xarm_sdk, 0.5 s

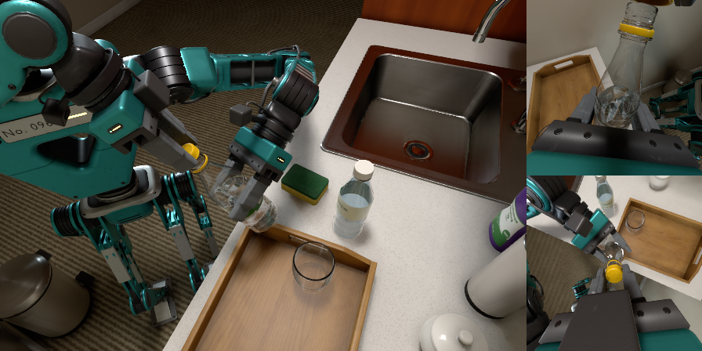R 306 220 296, 9 43 -90, 98 -20 1, 30. L 326 259 174, 39 -74 -55, -92 -31 -23, 56. Camera 631 242 616, -60 16 -78, 33 94 -6
right.set_servo_cartesian([306.0, 219.9, 296.4, 179.6, -25.9, 78.6])
right.set_gripper_position(274)
left.set_servo_cartesian([325.9, 259.0, 173.9, -157.1, -53.0, -90.1])
left.set_gripper_position(510)

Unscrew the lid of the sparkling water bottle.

right.set_servo_cartesian([304.2, 213.1, 309.3, 179.6, -25.9, 78.5])
right.set_gripper_position(0)
left.set_servo_cartesian([332.1, 283.3, 177.7, -169.0, -51.1, -72.4])
left.set_gripper_position(474)
